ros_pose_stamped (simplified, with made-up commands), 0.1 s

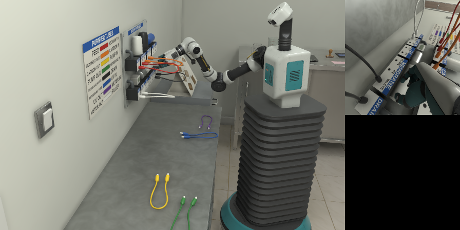R 598 -404 1107, 68 -56 -47, 55 82 -18, 17, tips 16 24 124, 15 69 125, 7 43 74, -10 41 66, -21 39 60. Base. Camera 1003 1583 1668, -22 -89 -40, -97 24 0
pose: {position: {x: 0.5978, y: -0.4039, z: 1.1069}, orientation: {x: 0.204, y: 0.831, z: -0.223, w: 0.466}}
gripper: {position: 0.0167}
thumb: {thumb_x: 0.0155, thumb_y: 0.0244, thumb_z: 0.1242}
index: {index_x: 0.0154, index_y: 0.0689, index_z: 0.1252}
middle: {middle_x: 0.0066, middle_y: 0.0433, middle_z: 0.0738}
ring: {ring_x: -0.0097, ring_y: 0.0407, ring_z: 0.0655}
little: {little_x: -0.0211, little_y: 0.0390, little_z: 0.0596}
base: {forward: 0.0000, left: 0.0000, turn_left: 0.000}

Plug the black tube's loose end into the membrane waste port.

pose: {position: {x: 0.5981, y: -0.3979, z: 1.1025}, orientation: {x: 0.116, y: 0.838, z: -0.216, w: 0.487}}
gripper: {position: 0.0169}
thumb: {thumb_x: 0.0156, thumb_y: 0.0238, thumb_z: 0.1243}
index: {index_x: 0.0152, index_y: 0.0695, index_z: 0.1251}
middle: {middle_x: 0.0066, middle_y: 0.0434, middle_z: 0.0740}
ring: {ring_x: -0.0098, ring_y: 0.0408, ring_z: 0.0647}
little: {little_x: -0.0209, little_y: 0.0389, little_z: 0.0597}
base: {forward: 0.0001, left: 0.0000, turn_left: 0.000}
